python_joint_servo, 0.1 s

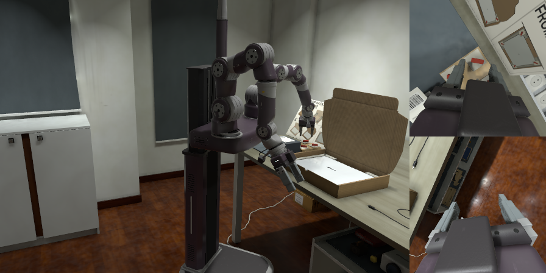R joints 16 -5 62 119 -12 -31 0, 369 -252 159, 56 -5 -83, -8 -100 1, 93. L joints 68 47 33 64 -39 18 65, 223 712 95, -5 41 -91, 99 12 0, 57. Torso joints 725. Base. Camera 596 -1422 662, -44 85 -27, 89 46 1
right.servo_j([0.279, -0.081, 1.087, 2.077, -0.208, -0.544, 0.008])
right.gripper.move(0.093)
left.servo_j([1.190, 0.825, 0.572, 1.123, -0.689, 0.310, 1.128])
left.gripper.move(0.057)
torso.move(0.725)
base.move(0.000, 0.000, 0.000)

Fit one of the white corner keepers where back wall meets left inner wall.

left.servo_j([1.205, 0.932, 0.528, 1.055, -0.666, 0.301, 1.078])
